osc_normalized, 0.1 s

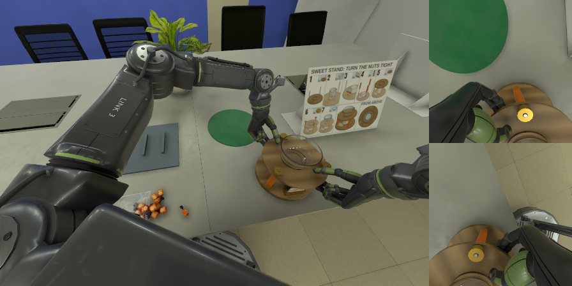R 387 -204 112, 45 72 -54, -29 -45 -84, 26, tips 15 26 125, 23 67 125, 6 68 126, -10 40 66, -21 39 60. L 483 -60 110, -46 -72 -52, -28 -44 85, 26, tips 15 -26 124, 24 -67 126, 6 -67 125, -10 -40 66, -21 -39 60. Base. Head 20 50. Camera 94 24 512, 60 22 -77, 34 -94 0

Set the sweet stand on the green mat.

[0.003, 0.002, -0.001, 0.000, 0.000, 0.000, 0.45, 0.000, 0.000, 0.000, 0.000, 0.000, 0.000, 0.000, 0.000, 0.000, 0.000, 0.000, 0.000, 0.000, 0.000, 0.000, 0.000, 0.000, 0.000, 0.000, 0.000, 0.000, 0.47, 0.000, 0.000, 0.000, 0.000, 0.000, 0.000, 0.000, 0.000, 0.000, 0.000, 0.000, 0.000, 0.000, 0.000, 0.000, 0.000, 0.000, 0.000, 0.000, 0.000]
